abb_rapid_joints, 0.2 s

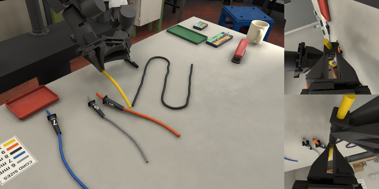R joints 31 14 107 25 105 48, 444 -86 70, 60 5 -80, 28 92 27, 9. L joints 31 29 126 -43 51 65, 392 -60 62, 30 -91 -29, 9 33 -94, 18. Camera 914 -521 497, -43 63 -64, 79 61 6
T_ROB_R: MoveAbsJ [30.8,14.3,106.7,25.0,105.2,48.0], vmax, fine, tool0;
T_ROB_R: g_MoveTo 9.1;
T_ROB_L: MoveAbsJ [30.9,28.8,125.5,-42.7,51.3,65.1], vmax, fine, tool0;
T_ROB_L: g_MoveTo 18.4;

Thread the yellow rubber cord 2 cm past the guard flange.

T_ROB_R: MoveAbsJ [30.9,14.3,106.7,26.2,104.6,48.0], vmax, fine, tool0;
T_ROB_R: g_MoveTo 0.0;
T_ROB_L: MoveAbsJ [31.0,28.8,125.5,-43.8,52.3,65.3], vmax, fine, tool0;
T_ROB_L: g_MoveTo 43.4;
